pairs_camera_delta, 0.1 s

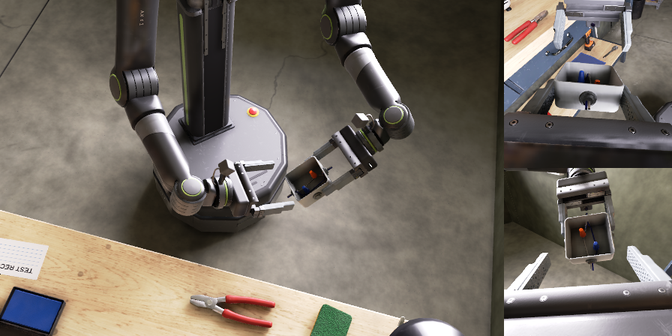R 58 38 1217, 92 -9 39, 33 73 -60, 110. L 152 17 1241, -80 58 18, -34 -68 65, 85. Camera 1117, 7 -50 -87

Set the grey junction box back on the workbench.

R: position x=+21 y=+6 z=+14 rotation rx=-1.9 ry=+0.4 rz=-0.6 | L: position x=+1 y=+0 z=+0 rotation rx=+0.0 ry=-0.1 rz=+0.0 grip=-10
